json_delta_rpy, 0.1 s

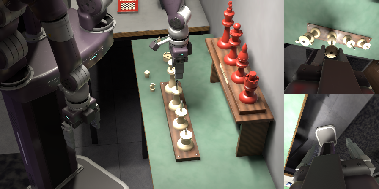R 315 -153 202, 0 0 -100, 0 -100 0, 94. L 352 278 192, 0 1 -100, 74 -68 0, 43. Base. Camera 1048 -726 1163, -49 57 -66, 77 64 -2

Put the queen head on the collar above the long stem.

{"right": {"position": {"x": -0.2, "y": 0.3, "z": 0.1}}, "left": {"position": {"x": -0.2, "y": 0.3, "z": 0.0}, "grip": 0.39}}
